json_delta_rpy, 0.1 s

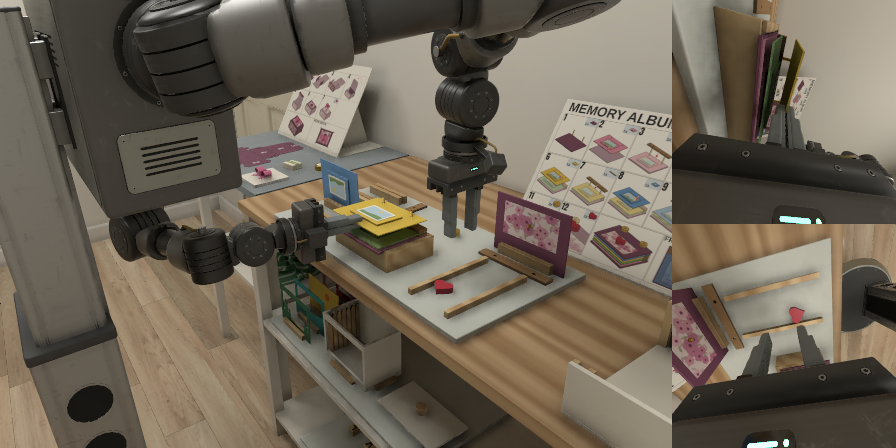R 479 -237 133, 0 0 -100, -100 0 0, 36. L 405 -31 91, 99 -15 -2, 2 0 100, 1. Base. Camera -115 -812 512, 47 78 -41, 84 -54 -5

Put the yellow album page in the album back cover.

{"left": {"position": {"x": 0.1, "y": 0.0, "z": -1.2}, "rotation": {"roll": 0.0, "pitch": 0.4, "yaw": 0.0}, "grip": 0.00}}
